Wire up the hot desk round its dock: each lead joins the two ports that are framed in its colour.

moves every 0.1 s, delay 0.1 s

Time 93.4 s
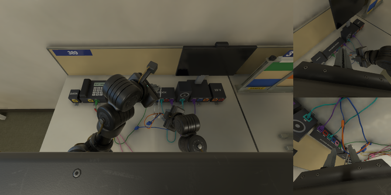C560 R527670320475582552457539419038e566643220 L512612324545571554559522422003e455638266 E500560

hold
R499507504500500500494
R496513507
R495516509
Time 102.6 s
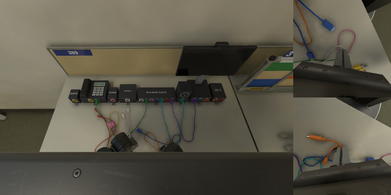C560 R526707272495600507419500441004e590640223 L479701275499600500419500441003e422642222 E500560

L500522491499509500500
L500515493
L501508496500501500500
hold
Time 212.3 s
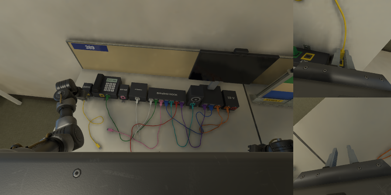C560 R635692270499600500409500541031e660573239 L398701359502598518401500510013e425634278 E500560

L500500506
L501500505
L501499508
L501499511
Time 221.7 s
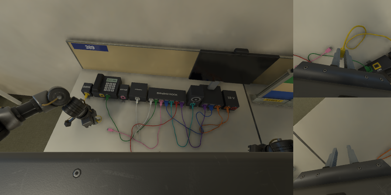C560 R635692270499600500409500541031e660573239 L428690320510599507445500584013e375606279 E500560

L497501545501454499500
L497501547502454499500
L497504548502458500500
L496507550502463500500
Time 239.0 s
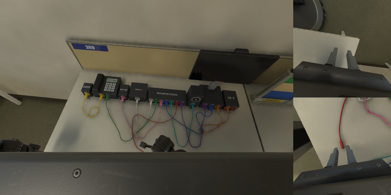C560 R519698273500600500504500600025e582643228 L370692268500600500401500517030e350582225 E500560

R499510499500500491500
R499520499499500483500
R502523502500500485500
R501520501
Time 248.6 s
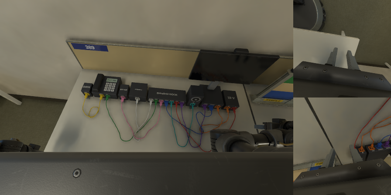C560 R655677306504593535400500510045e578635277 L370692268500600500401500517030e349582225 E500560

done
